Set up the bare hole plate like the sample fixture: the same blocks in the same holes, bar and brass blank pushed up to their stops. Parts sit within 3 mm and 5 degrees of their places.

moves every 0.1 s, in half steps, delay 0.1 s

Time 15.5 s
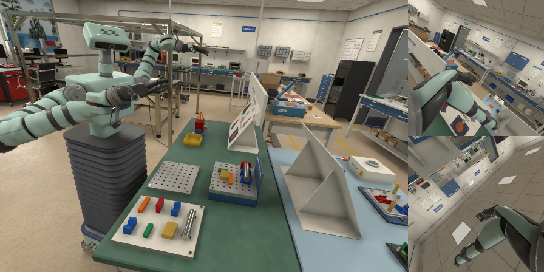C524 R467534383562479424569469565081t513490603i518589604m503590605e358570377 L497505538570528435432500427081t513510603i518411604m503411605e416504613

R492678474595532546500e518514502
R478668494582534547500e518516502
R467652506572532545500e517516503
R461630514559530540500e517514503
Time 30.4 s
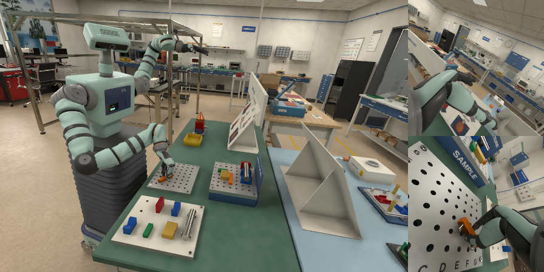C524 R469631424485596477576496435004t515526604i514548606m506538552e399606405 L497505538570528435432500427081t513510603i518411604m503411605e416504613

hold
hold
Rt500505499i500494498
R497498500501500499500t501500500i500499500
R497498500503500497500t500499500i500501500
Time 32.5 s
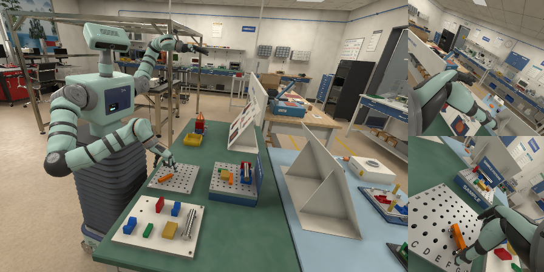C524 R469619424503600502597498477061t513490603i513589604m505536562e384599391 L497505538570528435432500427081t513510603i518411604m503411605e416504613

R500486497520468498500
R500486497518468499500
R500488497517468501500
R502488496518468502500
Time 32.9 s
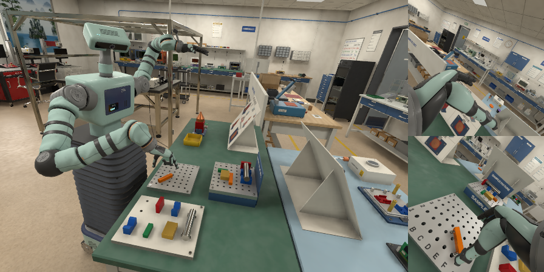C524 R469617423501599517600498502061t513490603i513589604m505536562e380597388 L497505538570528435432500427081t513510603i518411604m503411605e416504613

R503486494518468502500
R504488496517468503500
R507490496517468506500
R509494495518468508500
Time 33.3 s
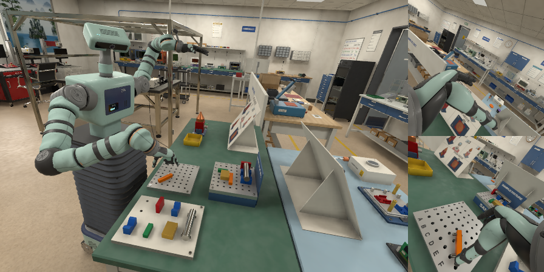C524 R470614423494595529597498526061t513490603i513589604m505536562e382595388 L497505538570528435432500427081t513510603i518411604m503411605e416504613

R509498495515466508500
R509502495514468509500
R507504496515468510500
R506506497515468510500
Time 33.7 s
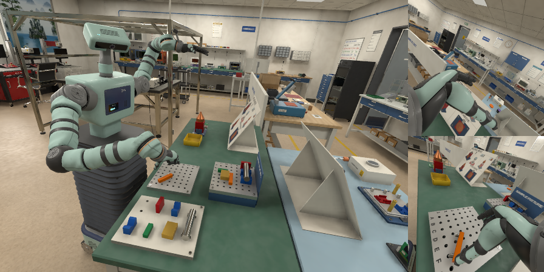C524 R471614421479590538587500549061t513490603i513589604m505536562e390593390 L497505538570528435432500427081t513510603i518411604m503411605e416504613

R506508497512468510500
R504510499511468512500
R503510500511470512500
R501516501508478509500
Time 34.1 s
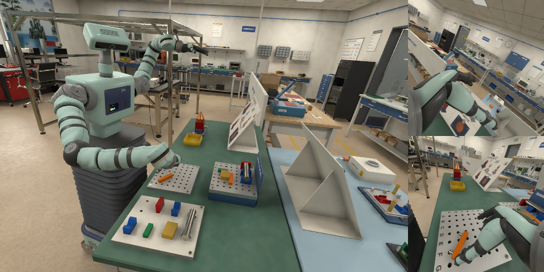C524 R472617421462583540572500569061t513490603i513589604m505536562e402589395 L497505538570528435432500427081t513510603i518411604m503411605e416504613

R501520501503488506500
R499514501500494503500
R497508500
hold
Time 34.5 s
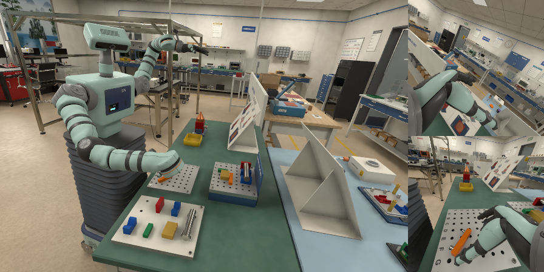C524 R473621421453579539563500577061t513490603i513589604m505536562e409588399 L497505538570528435432500427081t513510603i518411604m503411605e416504613

hold
hold
R496500501500502500500
R494504503500504500500
R494506503500506500500
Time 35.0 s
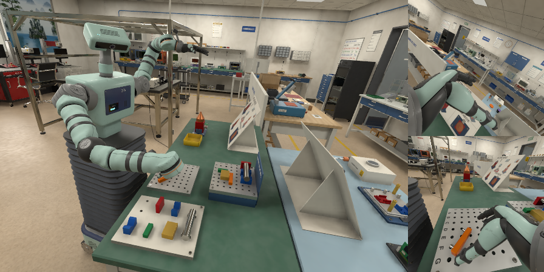C524 R473622421453579539564500577061t513490603i513589604m505536562e409588399 L497505538570528435432500427081t513510603i518411604m503411605e416504613

R493506501499506499500
R493506501499506499500
R494506503500504500500
R494508503
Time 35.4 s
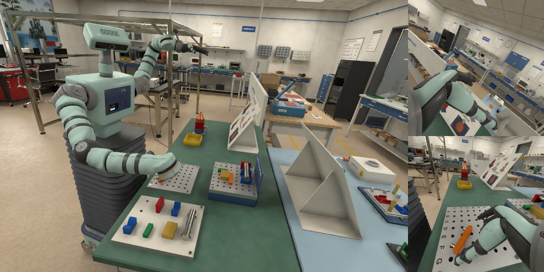C524 R472624421455580540567500574061t513490603i513589604m505536562e406591398 L497505538570528435432500427081t513510603i518411604m503411605e416504613

R496508504500502500500
R496508504500504500500
R493508504
R493508504500502500500
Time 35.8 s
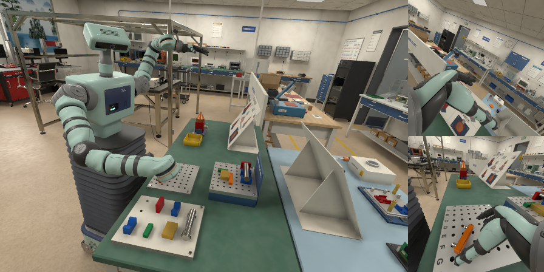C524 R471626422456580541569500573061t513490603i513589604m505536562e405592398 L497505538570528435432500427081t513510603i518411604m503411605e416504613

R494506503
R494506503
R496508504
R496508504
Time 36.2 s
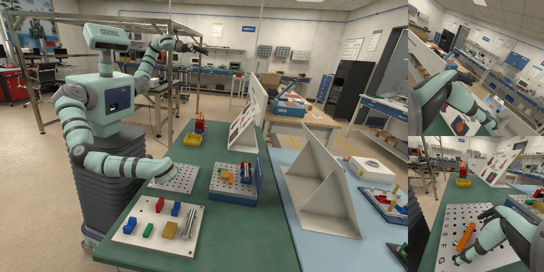C524 R470628422456580542569500572061t513490603i513589604m505536562e403594398 L497505538570528435432500427081t513510603i518411604m503411605e416504613

R494506503
R494504503
R497502503
hold
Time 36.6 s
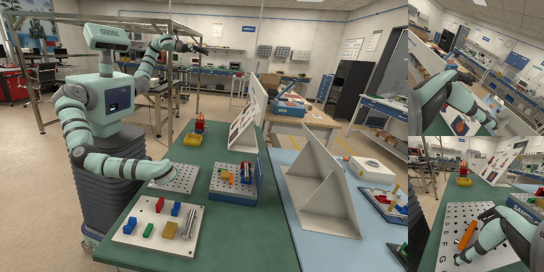C524 R469630423456580542569500572061t513490603i513589604m505536562e402595398 L497505538570528435432500427081t513510603i518411604m503411605e416504613

hold
R497500503t500505501i500499500
R494504503t500510501i500496501
R494504503i500492501
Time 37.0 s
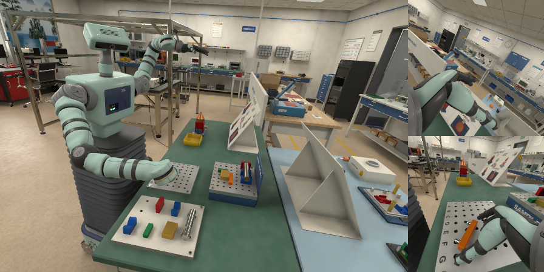C524 R469631423456580542569500572059t513491603i513589604m505536562e402595398 L497505538570528435432500427081t513510603i518411604m503411605e416504613

Rt500507500i500491501
Rt500507500i500493500
Rt500507500i500494500
Rt500506501i500495501
Rt500509501i500491502m500500498
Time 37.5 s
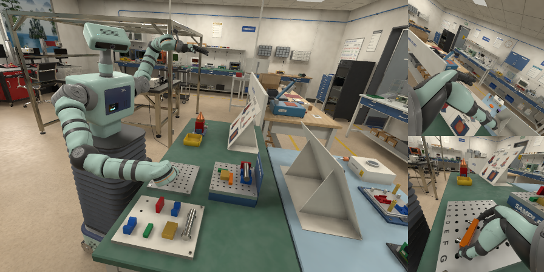C524 R469632423456580542569500572045t513501604i513580605m505536562e402596399 L497505538570528435432500427081t513510603i518411604m503411605e416504613

Rt500513501i500487502m500500497
hold
Ri501487501m500500497
hold
R499496501m500500497
R499492501
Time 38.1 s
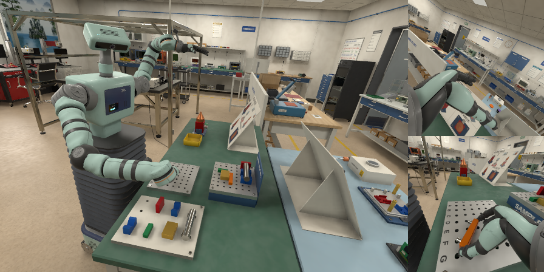C524 R469632423456580542569500572044t513502605i513579606m505537558e402596399 L497505538570528435432500427081t513510603i518411604m503411605e416504613

R497484500
R497474500m500500498
R499470501499500499500
R497474503492496488500
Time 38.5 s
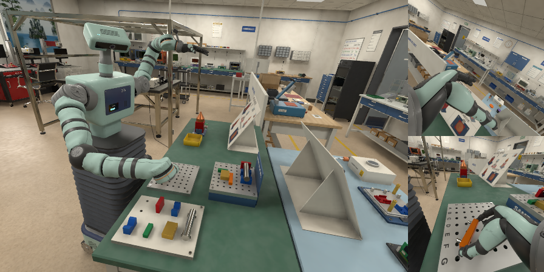C524 R469628423456580541569500572044t512502605i513579606m505537555e402595398 L497505538570528435432500427081t513510603i518411604m503411605e416504613

R497480503484490480500t501512500m500501498
R496484504481488477500
R496486504480488475500
R496486504478486474500e487510498
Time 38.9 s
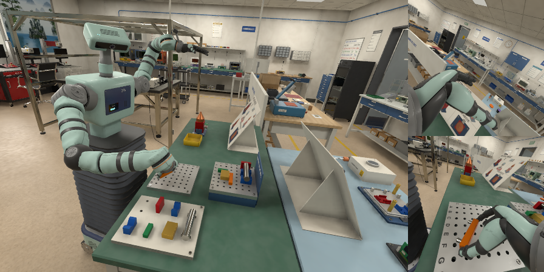C524 R469625424466590528564500577044t513501604i513579606m505537553e399594395 L497505538570528435432500427081t513510603i518411604m503411605e416504613

R496486504481486474500
R496488504481488474500
R496490504481488474500
R497488506483488472500
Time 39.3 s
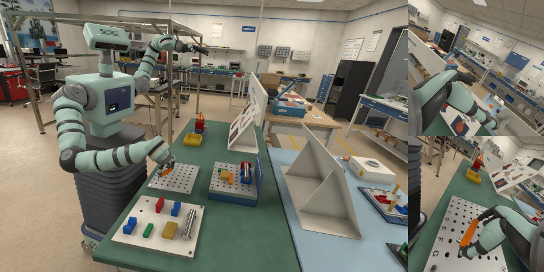C524 R469623424483598511556500583044t513501604i513579606m505538553e395596394 L497505538570528435432500427081t513510603i518411604m503411605e416504613

R497488506484486471500
R497490506484486471500
R496492504484488471500
R497492506486488470500
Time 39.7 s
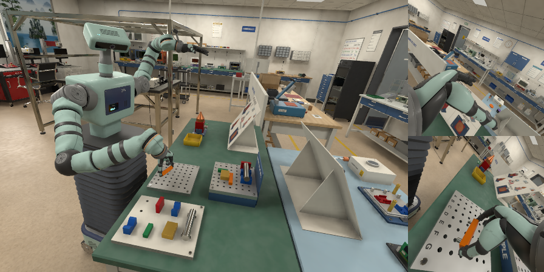C524 R470622424505600497547500588044t513501604i513579606m505538553e391599394 L497505538570528435432500427081t513510603i518411604m503411605e416504613

R498492507486488470500
R498494507487488471500
R498496507488486470500e478534520
R501498507487488468500
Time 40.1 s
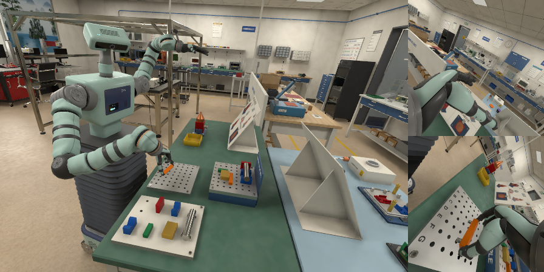C524 R470620425528595488539500592044t513501604i513579606m505538553e386604396 L497505538570528435432500427081t513510603i518411604m503411605e416504613

R501500507487488468500
R498504507490486468500
R498504507491486467500t502513500
R498504504491488467500
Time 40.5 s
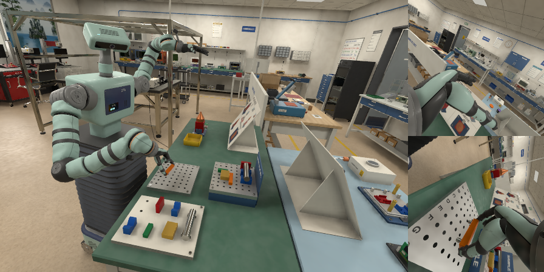C524 R472621427552584484529500596044t513501604i513579606m505538553e380612401 L497505538570528435432500427081t513510603i518411604m503411605e416504613

R497506503493488469500
R497508503493488469500
R499510501493488469500e469536540
R499514501495492477500t499512500
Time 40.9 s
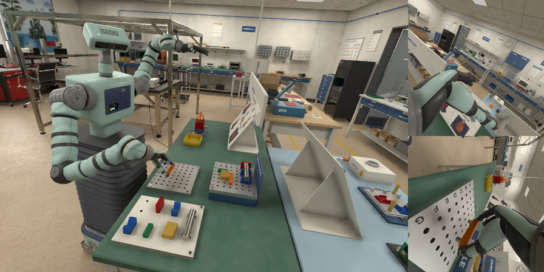C524 R472623427572568485520500598044t515502604i513579606m505538553e373620407 L497505538570528435432500427081t513510603i518411604m503411605e416504613

R497518500498496486500
R499516501
R499510501
R497506500499500499500
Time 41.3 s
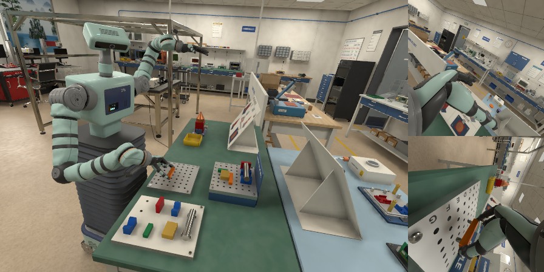C524 R473626427578561487517500599044t514501604i513579606m505538553e369624413 L497505538570528435432500427081t513510603i518411604m503411605e416504613

R497504500
hold
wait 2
R499498501
R500502503500498500500
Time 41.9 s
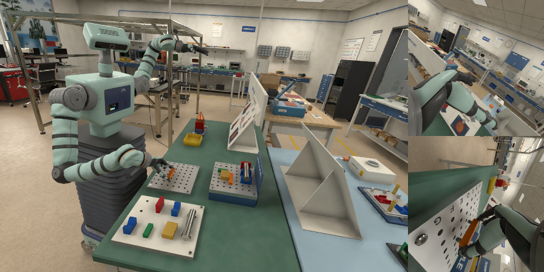C524 R472628427579560486516501599044t514501604i513579606m505538553e369625414 L497505538570528435432500427081t513510603i518411604m503411605e416504613

R501506501500496497500
R501506501
R499508501500500500500
R497508500
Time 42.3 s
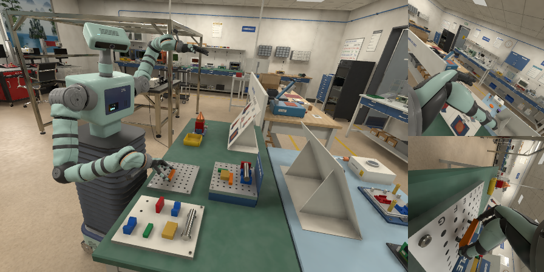C524 R473629428580559488515500599044t514501604i513579606m505538553e369625415 L497505538570528435432500427081t513510603i518411604m503411605e416504613

R497508500
R499508501
R499504501
hold
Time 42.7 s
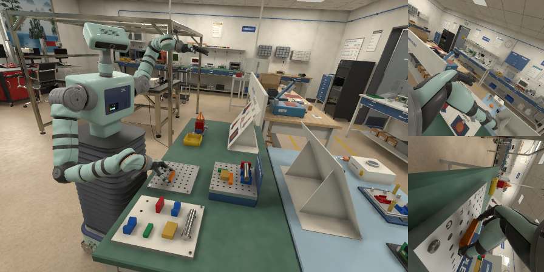C524 R473632428579560488515500599044t514501604i513579606m505538553e368626415 L497505538570528435432500427081t513510603i518411604m503411605e416504613

hold
R497480500
R497464500500500503500
R503472500504498516500
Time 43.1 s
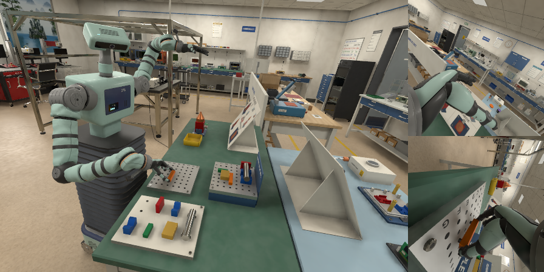C524 R473629428579560488515501599044t513501604i513579606m505538553e368625415 L497505538570528435432500427081t513510603i518411604m503411605e416504613

R506486500507496529500e542470463
R507490499507494534500e548464464
R507492499507492534500
R504492499507494534500
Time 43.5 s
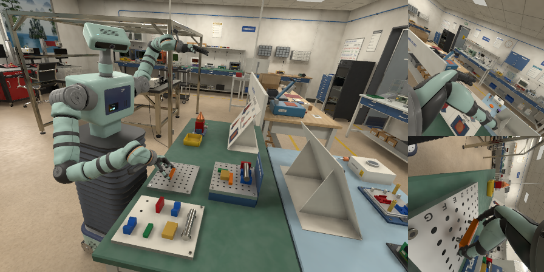C524 R474627428565576493512499599044t513501604i513579606m505538553e376619407 L497505538570528435432500427081t513510603i518411604m503411605e416504613

R504492499507496534500
R503494500503496521500
hold
R497498500
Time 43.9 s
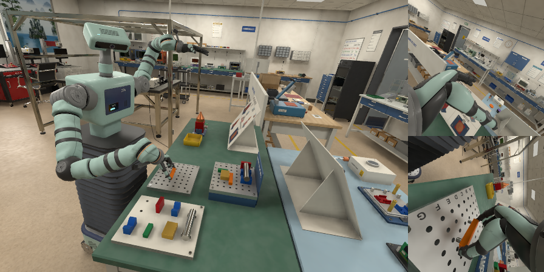C524 R475627428549587498509497600044t513501604i513579606m505538553e385611401 L497506538570528435432500427081t513510603i518411604m503411605e416504613

hold
hold
hold
R496498501498502486500
R490500501494506470500
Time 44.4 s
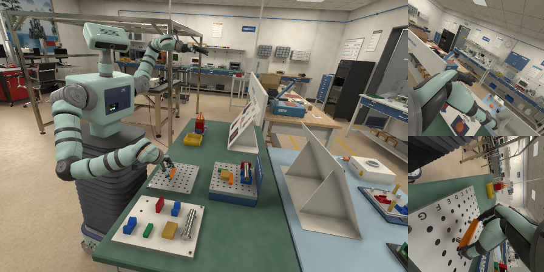C524 R474627427549587498509497600044t513501604i513579606m505538553e385611401 L497505538570528435432500427081t513510603i518411604m503411605e416504613

R487500501494506464500
R489500502494506464500
R491500503493506463500e456546549
R493502501493506466500
